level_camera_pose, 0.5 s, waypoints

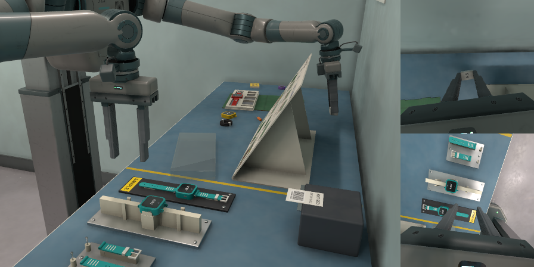R -155 336 719, -1 100 0, -97 -1 24, 57. L 462 400 1223, 17 98 -4, -20 0 -98, 37. Base. Camera 472, 0 38 93, 100 1 0
R461584430499600500403499524057 L616600556517598496480500402037 B500500500

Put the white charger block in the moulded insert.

R461584430500600500403499524057 L598590586517598504526499403027
